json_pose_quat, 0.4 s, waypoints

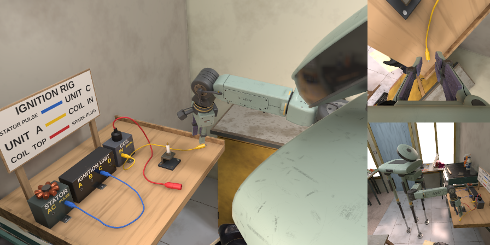R 772 -255 73, 32 -14 -94, 87 -36 35, 30. Camera 64 336 648, 70 -52 -49, -62 -78 -6
{"arm": {"position": [0.772, -0.255, 0.073], "rotation": [0.151, 0.818, 0.547, 0.094], "gripper": 0.030}}

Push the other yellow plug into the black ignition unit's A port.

{"arm": {"position": [0.791, -0.259, 0.020], "rotation": [-0.001, 0.795, 0.607, 0.001]}}
